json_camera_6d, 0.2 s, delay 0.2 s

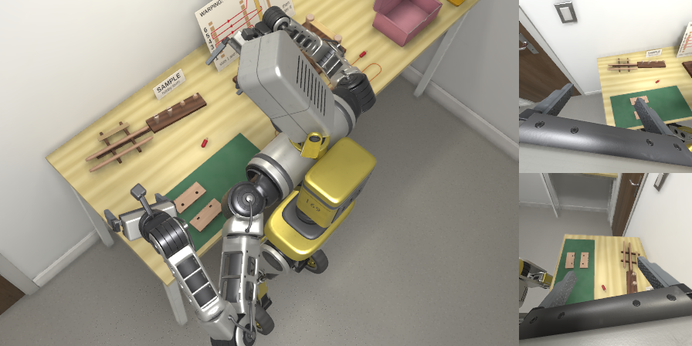R -97 -274 1495, -69 69 23, -71 -70 -2, 110. L -285 77 1202, -52 -24 82, 85 -28 45, 110. Base. Camera 1557, 6 -46 -89
{"right": {"position": [-0.097, -0.274, 1.495], "rotation": [-0.144, 0.178, -0.974, -0.712, -0.702, -0.023], "gripper": 0.110}, "left": {"position": [-0.285, 0.077, 1.202], "rotation": [-0.124, -0.930, -0.346, 0.845, -0.281, 0.454], "gripper": 0.110}, "base": [0.000, 0.000, 0.000]}

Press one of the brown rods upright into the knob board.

{"right": {"position": [-0.113, -0.182, 1.516], "rotation": [-0.277, 0.248, -0.928, -0.739, -0.672, 0.041], "gripper": 0.081}, "left": {"position": [-0.316, 0.042, 1.294], "rotation": [-0.470, -0.790, -0.394, 0.772, -0.584, 0.250], "gripper": 0.074}, "base": [0.000, 0.000, 0.000]}
